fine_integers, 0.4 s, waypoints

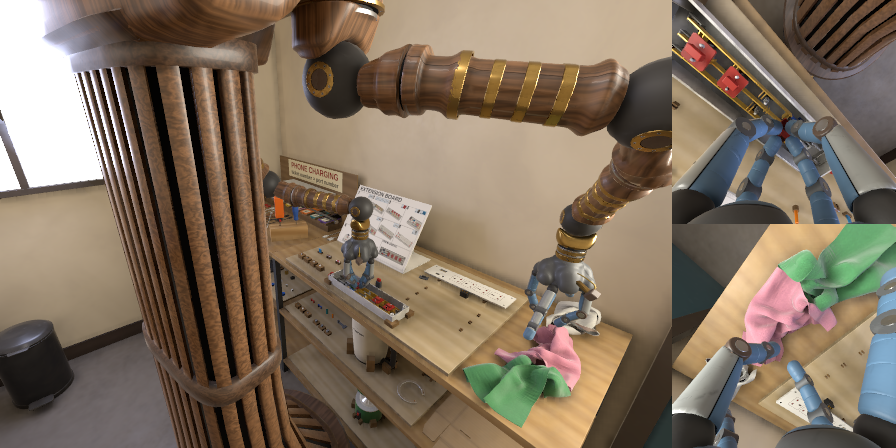R 502 -648 131, 0 0 -100, 22 97 0, 23, tips 0 -21 179, 146 0 158, 0 21 179, -142 0 161. L 416 -79 56, -1 1 -100, -98 19 1, 15, tips 0 16 179, 17 0 179, 0 -18 179, -17 0 179. Camera -393 -626 677, 72 58 -37, 63 -78 0
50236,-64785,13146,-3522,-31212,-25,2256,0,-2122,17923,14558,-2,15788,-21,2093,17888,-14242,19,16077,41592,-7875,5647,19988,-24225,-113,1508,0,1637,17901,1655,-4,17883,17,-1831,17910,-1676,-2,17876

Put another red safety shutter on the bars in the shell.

50239,-64782,13150,-3521,-31212,-19,2260,0,-2155,17917,14484,-3,15822,-21,2063,17873,-14682,19,15646,41516,-7892,5400,19988,-24225,-113,0,0,1148,17649,1026,0,17549,11,-1087,17511,-1023,-2,17531
